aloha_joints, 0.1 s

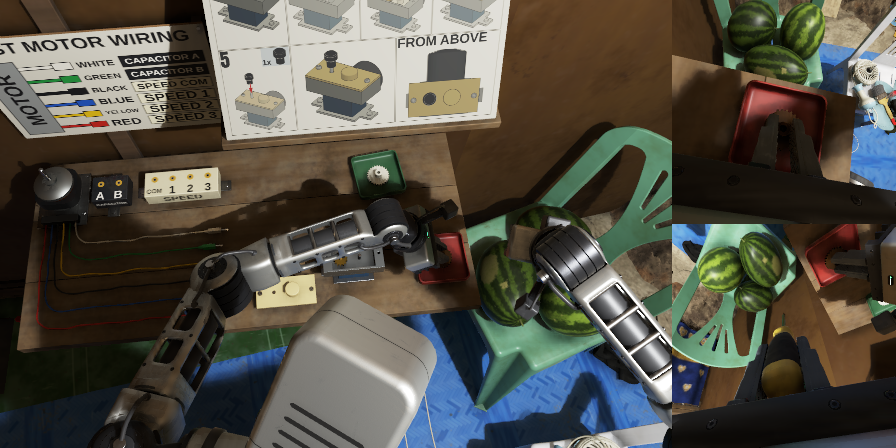R joints 115 61 -90 110 -94 91 -129, 476 -279 1027, 47 -6 -88, 5 100 -4, 29. L joints 70 -1 -72 65 -108 63 -13, 520 -160 819, 17 -55 -82, -96 -29 0, 14. Torso joints 302. Base. Camera 77 -43 1860, 40 8 -91, 20 -98 0
[1.225, -0.019, -1.249, 1.137, -1.891, 1.105, -0.226, 0.12, 2.013, 1.065, -1.570, 1.926, -1.641, 1.587, -2.252, 0.26, 0.302, 0.000, 0.000, 0.000]

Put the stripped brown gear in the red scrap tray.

[1.210, -0.016, -1.257, 1.134, -1.898, 1.090, -0.231, 0.00, 2.013, 1.065, -1.569, 1.927, -1.641, 1.588, -2.251, 0.17, 0.302, 0.000, 0.000, 0.000]
